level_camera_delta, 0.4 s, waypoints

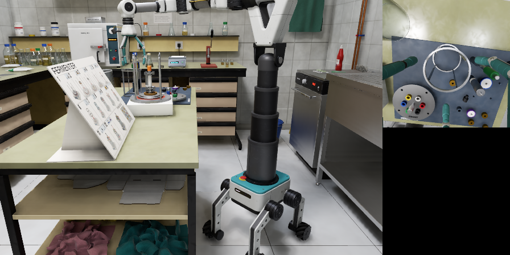R -343 141 1662, 1 100 0, 39 0 92, 127, tips 0 -70 200, 61 35 200, -61 35 200. Base. Camera 1157, 0 30 95, 100 0 0

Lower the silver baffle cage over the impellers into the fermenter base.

R501537502500502500501t500500500i500500500m500500500 B500500500
